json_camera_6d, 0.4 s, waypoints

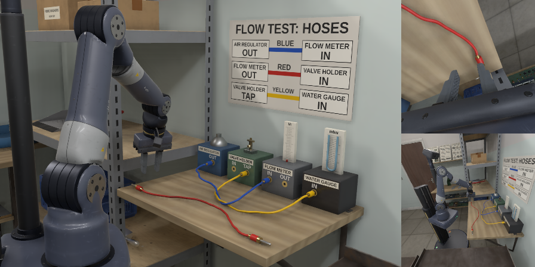R -160 110 1379, -13 90 43, -86 11 -50, 34. Base. Camera 1345, 1 -98 -21
{"arm": {"position": [-0.160, 0.110, 1.379], "rotation": [0.496, 0.431, -0.754, -0.858, 0.112, -0.501], "gripper": 0.034}, "base": [0.000, 0.000, 0.000]}

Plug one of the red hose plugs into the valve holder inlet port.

{"arm": {"position": [-0.192, 0.138, 1.392], "rotation": [0.634, 0.410, -0.656, -0.754, 0.138, -0.642], "gripper": 0.034}, "base": [0.000, 0.000, 0.000]}
